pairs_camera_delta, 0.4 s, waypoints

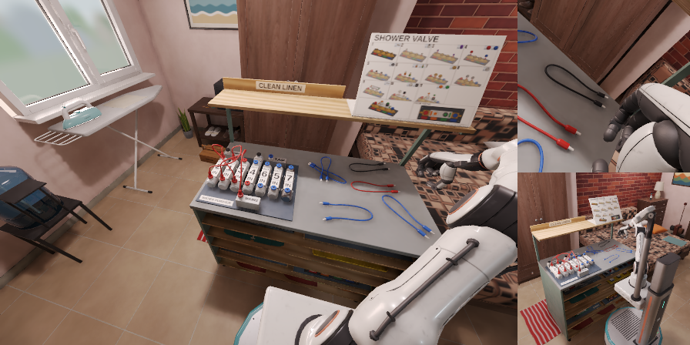R 730 38 762, 0 71 70, 6 -70 71, 16, tips 24 41 155, 24 93 156, 9 62 105, -14 57 94, -31 56 84. Base. Head 14 43. Camera 1541, 0 -73 -69

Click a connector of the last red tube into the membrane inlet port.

position x=-22 y=+10 z=+23 rotation rx=-2.8 ry=-0.4 rz=-0.2 grip=+20 thumb thumb_x=-5 thumb_y=-15 thumb_z=+14 index index_x=-3 index_y=+16 index_z=+15 middle middle_x=+0 middle_y=+0 middle_z=+0 ring ring_x=+0 ring_y=+0 ring_z=+1 little little_x=+0 little_y=+0 little_z=+0 | base forward=+0 left=+0 turn_left=+0.0
